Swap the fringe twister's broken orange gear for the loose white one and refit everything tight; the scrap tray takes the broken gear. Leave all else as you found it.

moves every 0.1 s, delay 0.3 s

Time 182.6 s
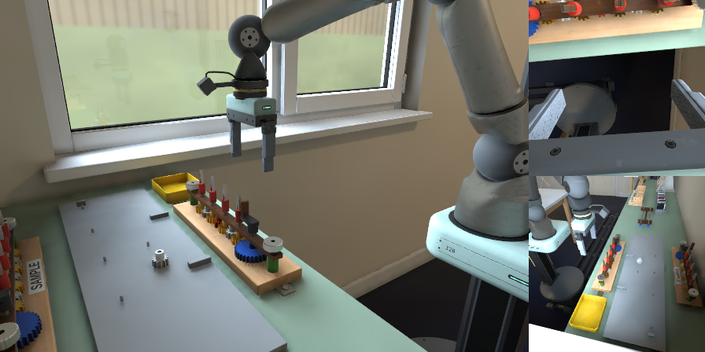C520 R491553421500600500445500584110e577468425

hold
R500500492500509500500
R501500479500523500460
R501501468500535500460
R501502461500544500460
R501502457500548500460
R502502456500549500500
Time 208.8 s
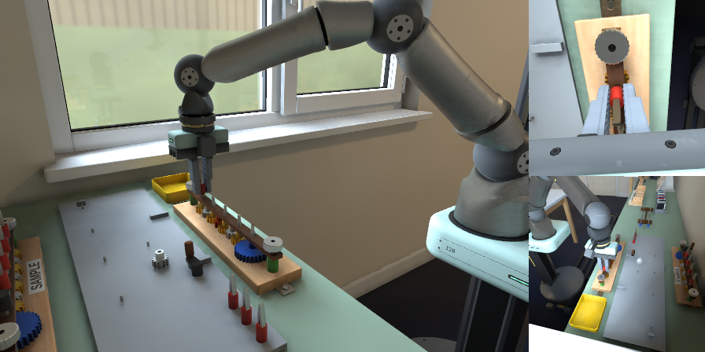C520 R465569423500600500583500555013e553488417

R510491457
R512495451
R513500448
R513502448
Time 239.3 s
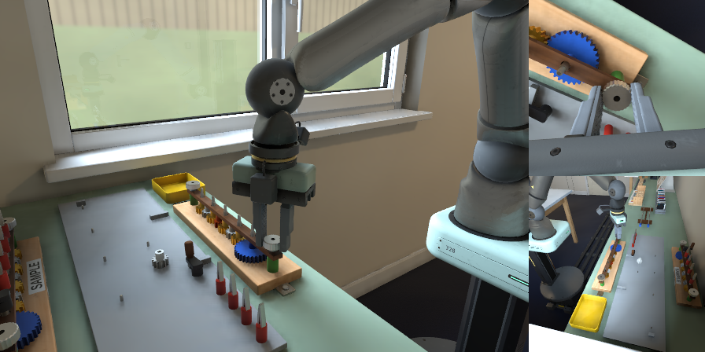C520 R501570369500600500598500478028e580475393

R500500500500445500500
R500499500500446500500
R500499500500446500500
R500499500500445500500
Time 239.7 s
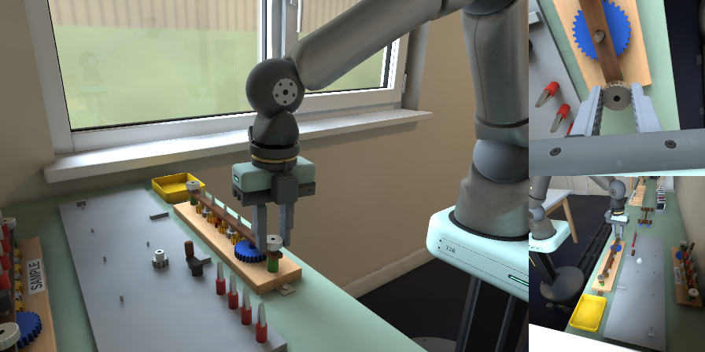C520 R501570369499600501582500558028e578474398

R500499500500445500500
R500499500500446500500
R500499500501446500500
R500499500501446500500
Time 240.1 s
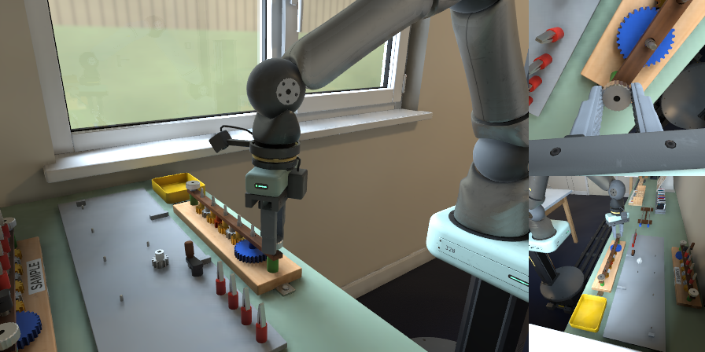C520 R501570369499600500512500599028e576473403

R500499500500446500500
R500498500500445500500
R500498500501445500500
R500498500500446500500
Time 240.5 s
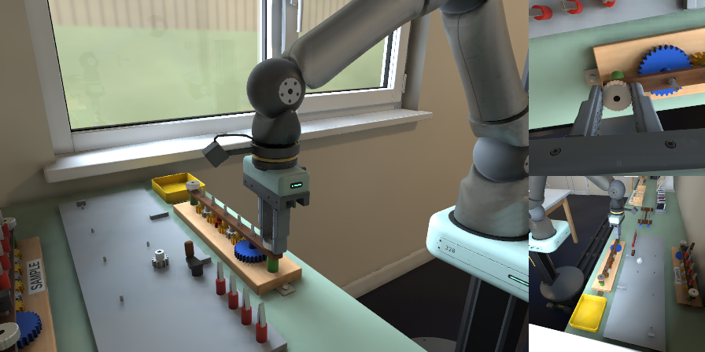C520 R501570369499600500435500576028e574473408

R500498500500446500500
R500498500500445500500
R500498500500445500500
R500498500500446500500
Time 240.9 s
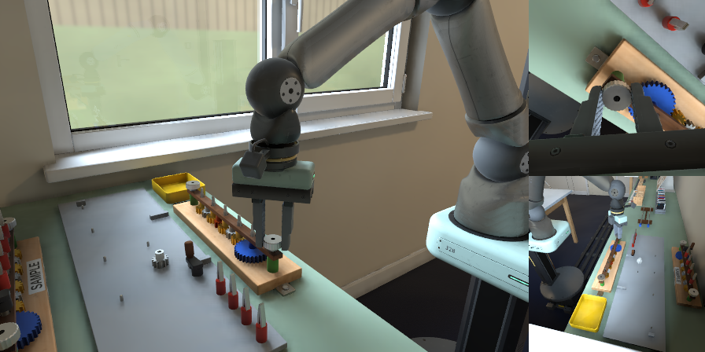C520 R501570369500600500400500503028e571474413

R500498500500446500500
R500498500500446500500
R500498500500446500500
R500500500500450500500e492505515
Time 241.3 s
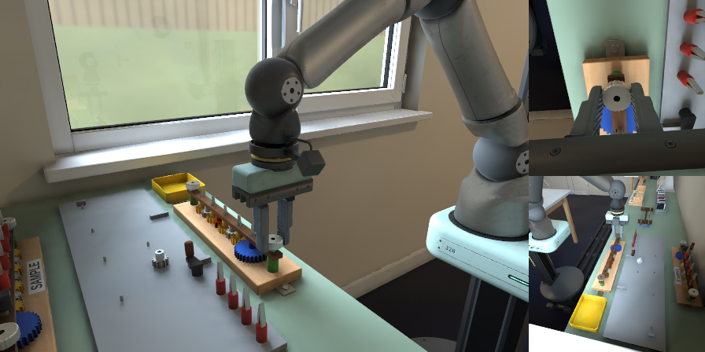C520 R501570369500600500431500427028e568475418

R500500500500469500500
R500500500500489500500
hold
hold
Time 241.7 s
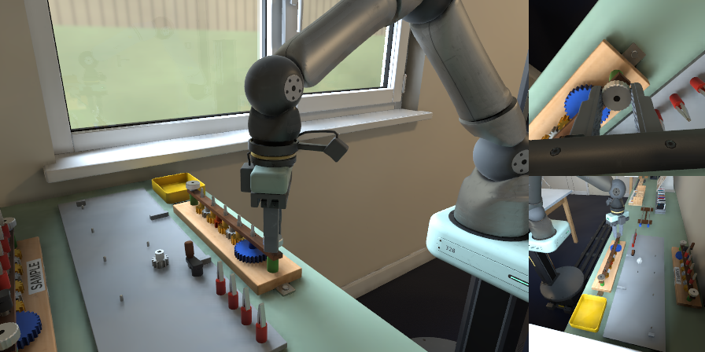C520 R501569369500600500500500400028e565477423

R500490500500506500500
R499481498500514500500
R495480492500529500500
R489485486500543500500
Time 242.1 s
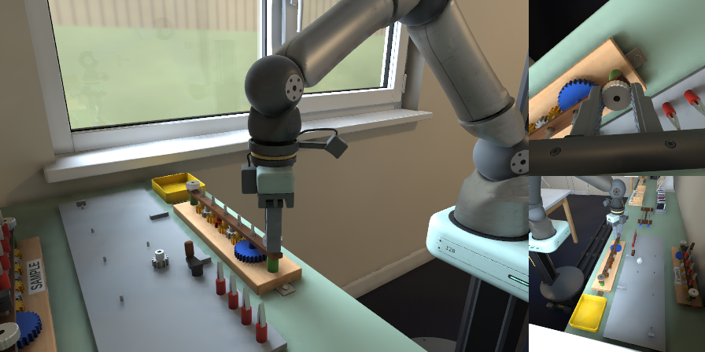C520 R501569369500600500503500400028e565476423

R486490481500549500500
R485494479500550500500
R485498479500550500500
R485500479500551500500
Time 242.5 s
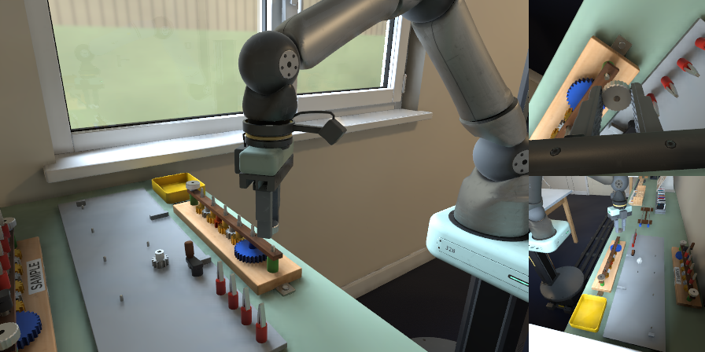C520 R498561364500600500454500411028e566477416

R485502479500551500500
R484503479500551500500
R485505480500551501500
R486508480500550501500
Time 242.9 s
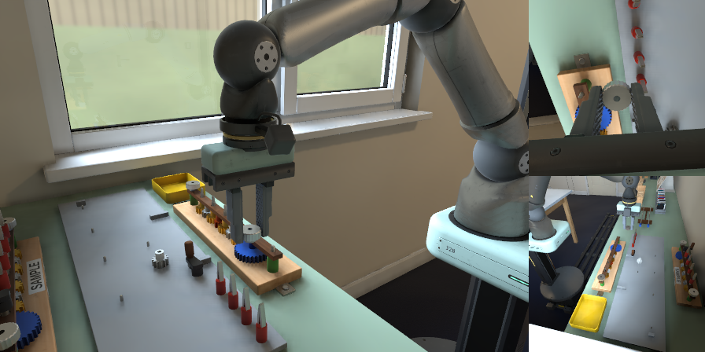C520 R491560355500600500405500469028e562483405

R487512482499550500500
R488517485499549500500
R493523491500539500500
R497528495500525500500
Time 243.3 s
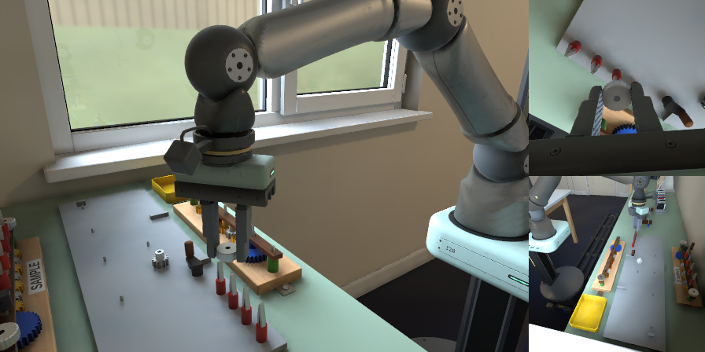C520 R485563346499600500410500544028e558491395

R499530499500513500500
R500528500
R500522501
R500515501
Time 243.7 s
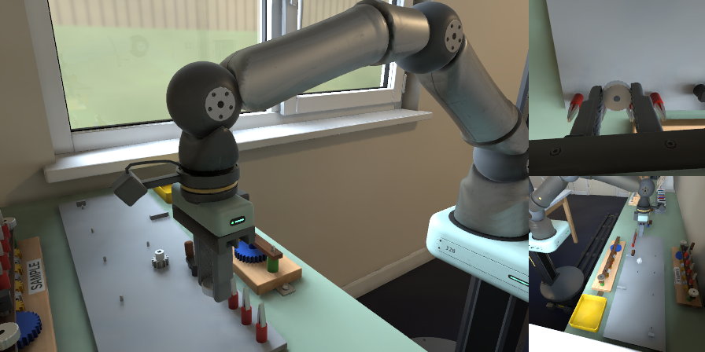C520 R482574342500600500443500582028e556497390

R500507500
hold
hold
R500500500
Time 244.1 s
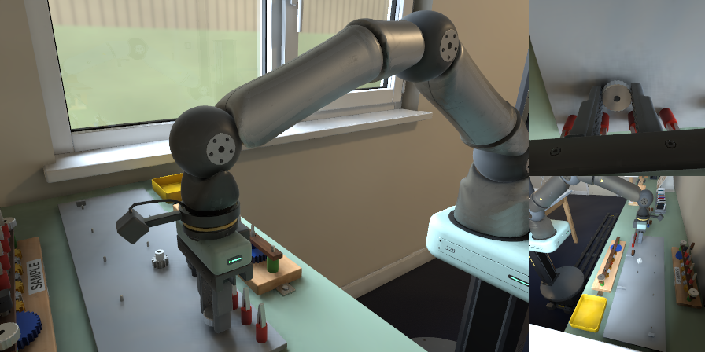C520 R482582342500600500445500583028e555499389

hold
hold
hold
R500500500500500500512
R500501500
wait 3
